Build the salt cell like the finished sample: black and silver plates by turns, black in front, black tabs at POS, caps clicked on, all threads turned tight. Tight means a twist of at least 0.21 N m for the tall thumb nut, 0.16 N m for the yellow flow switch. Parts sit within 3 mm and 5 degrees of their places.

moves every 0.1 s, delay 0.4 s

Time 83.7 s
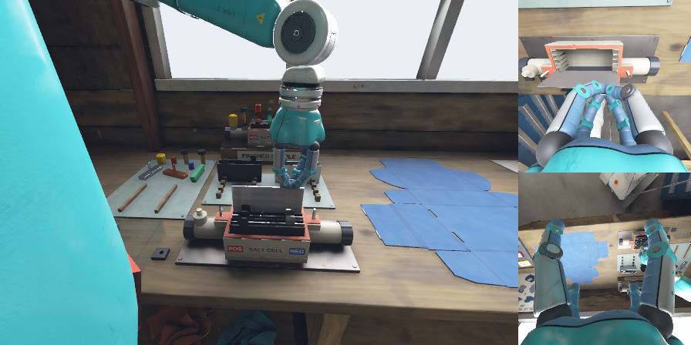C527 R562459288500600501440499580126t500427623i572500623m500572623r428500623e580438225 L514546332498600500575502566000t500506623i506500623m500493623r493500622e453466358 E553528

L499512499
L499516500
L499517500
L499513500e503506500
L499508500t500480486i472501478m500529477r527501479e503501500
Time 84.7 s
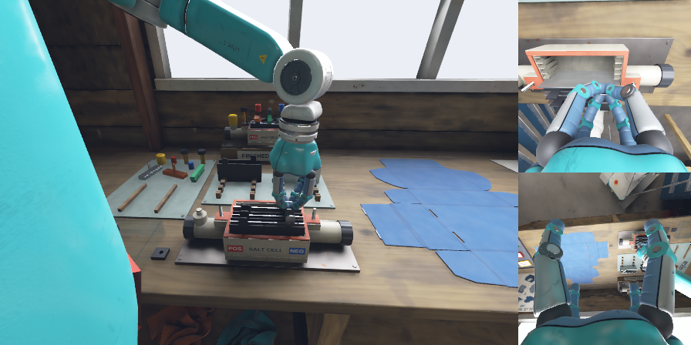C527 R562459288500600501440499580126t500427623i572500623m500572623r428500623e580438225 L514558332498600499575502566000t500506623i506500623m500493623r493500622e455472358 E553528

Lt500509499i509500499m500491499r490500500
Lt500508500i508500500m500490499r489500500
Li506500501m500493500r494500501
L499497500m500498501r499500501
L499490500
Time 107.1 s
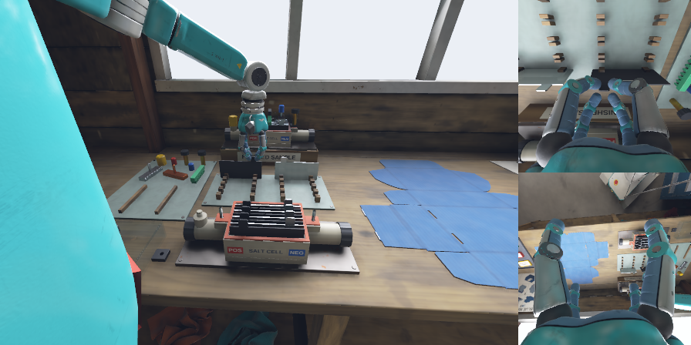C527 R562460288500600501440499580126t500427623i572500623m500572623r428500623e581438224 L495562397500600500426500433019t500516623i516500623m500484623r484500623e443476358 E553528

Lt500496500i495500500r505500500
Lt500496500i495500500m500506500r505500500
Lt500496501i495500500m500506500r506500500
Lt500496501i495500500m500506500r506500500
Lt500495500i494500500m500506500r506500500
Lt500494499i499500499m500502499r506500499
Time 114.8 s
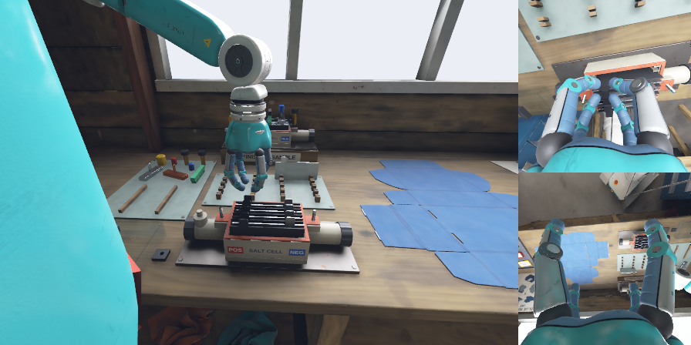C527 R562460288500600501440499580126t500427623i572500623m500572623r428500623e581438225 L496552345500600499588500548022t500518623i517500623m500482623r482500623e433464356 E553528

L513501531500554500500t500492496i488500494m500512494r512500494
L514501532501554499500t500499500i499500500m500501500r501500500
L513502532501554499500t500498500i498500500m500502499r502500499e516506502
L513501531500554499500t500506503i508500504m500492504r492500504e520506502
L514501531500554499500
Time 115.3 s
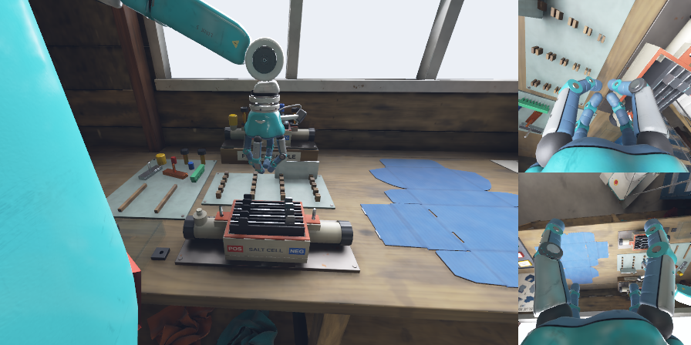C527 R562459288500600501440499580126t500427623i572500623m500572623r428500623e581438225 L503553362500600499588499453015t500515622i513500621m500487621r487500621e439466357 E553528

L513502531501554500500t500504502i506500503
L513501531501553500500
L512500529501549499500
L510500525501543499500
L507499518501532500500
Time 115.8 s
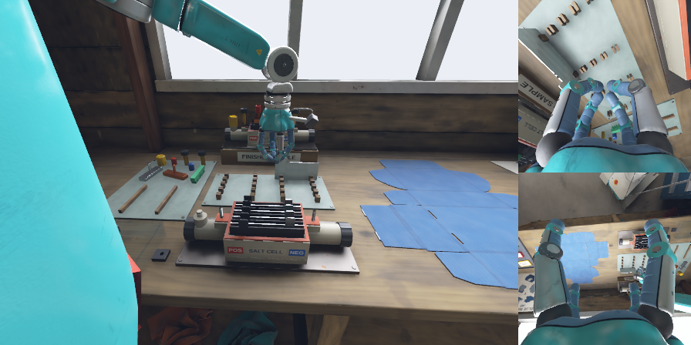C527 R562460288500600501440499580126t500427623i572500623m500572623r428500623e581438224 L511555380500600499507499400015t500515622i513500622m500487622r487500622e449471358 E553528

L505499510500520500500
L503499505500510500500
L500499501501504500500
L499498500
hold
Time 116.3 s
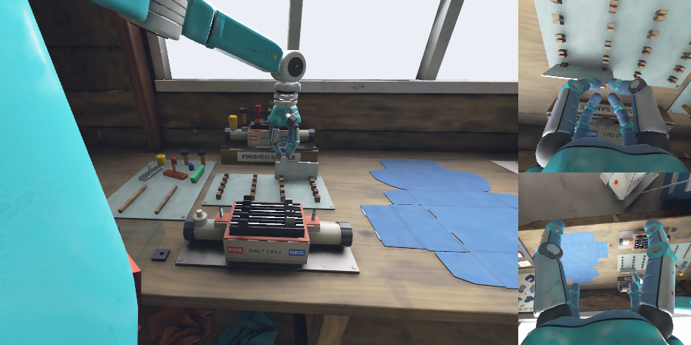C527 R562460288500600501440499580126t500427623i572500623m500572623r428500623e581438224 L517556394500600500429500429019t500516623i516500623m500484623r484500623e460478357 E553528

hold
hold
hold
L500503498
L501507498
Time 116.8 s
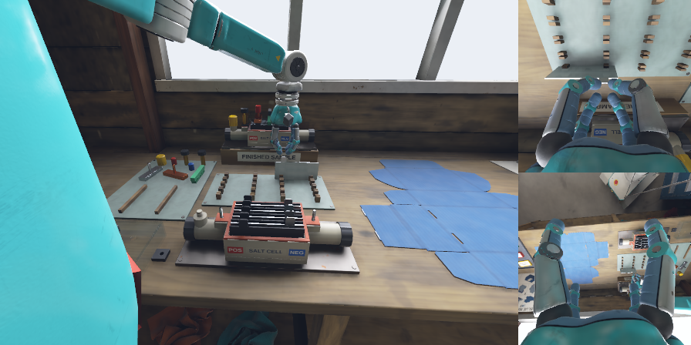C527 R562460288500600501440499580126t500427623i572500623m500572623r428500623e581438224 L518556396500600500425500434019t500516623i516500623m500484623r484500623e461478357 E553528

L500510498
L500511499
L499509499
L500506500
hold
hold
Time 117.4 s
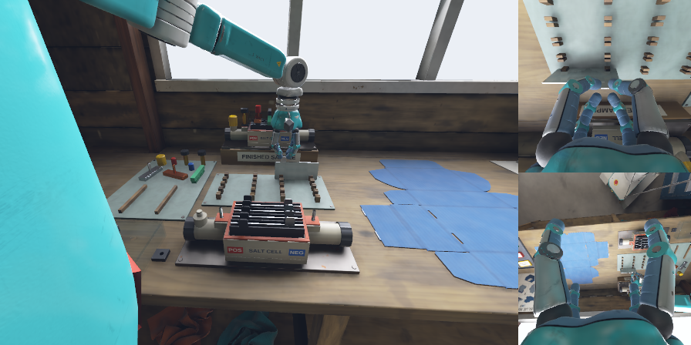C527 R562460288500600501440499580126t500427623i572500623m500572623r428500623e581438224 L518561395500600500425500433019t500516623i516500623m500484623r484500623e462480357 E553528

L499498499
Lt500495500i495500500m500505500r504500500
hold
Lt500495500i495500500m500505500r504500500
Lt500495500i494500500m500505500r505500500
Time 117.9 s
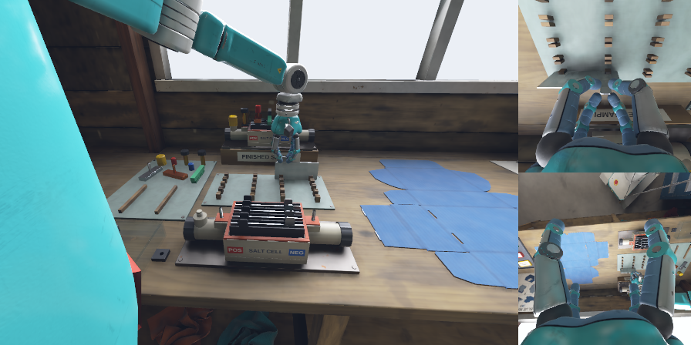C527 R562460288500600501440499580126t500427623i572500623m500572623r428500623e581438224 L518563395500600500425500433019t500516623i516500623m500484623r484500623e463482357 E553528

Lt500495500i494500500m500505500r505500500
Lt500495500i494500500m500506500r505500500
Lt500498499i497500498m500503498r502500499
Lt500489493i483500489m500517489r516500490
Lt500480485i471500476m500529477r528500478
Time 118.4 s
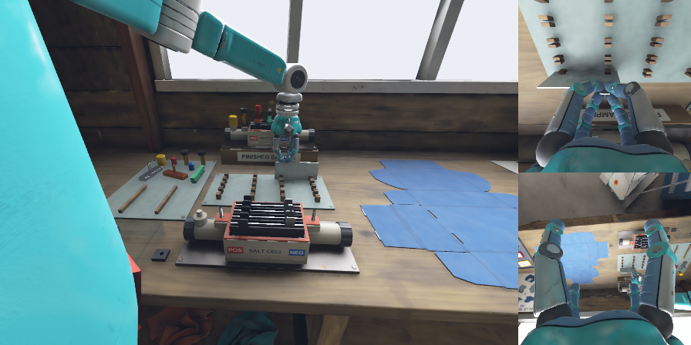C527 R562460288500600501440499580126t500427623i572500623m500572623r428500623e581438224 L518563395500600500425500433007t500510623i510500624m500490624r489500623e463482357 E553528

Lt500475480i465500467m500535468r534500469
Lm500533469r532500471
hold
Li467500469
hold
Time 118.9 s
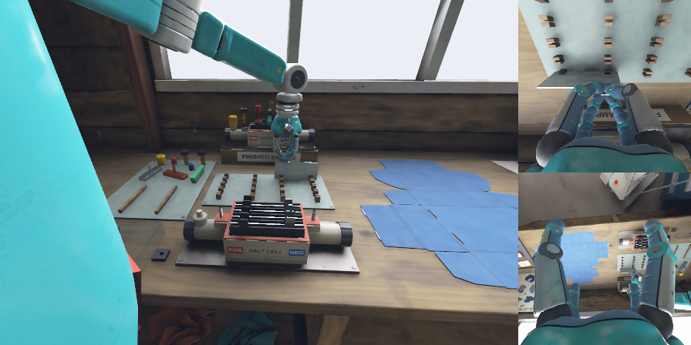C527 R562460288500600501440499580126t500427623i572500623m500572623r428500623e581438224 L518563395500600500425500433000t500506622i506500623m500493622r493500622e463482357 E553528

hold
L499490500
L499481499500498500500
L499475494500491500500
L498474487500481500500
L497481479500466500500
L497489472500454500500
L497492469500448500500e486486501
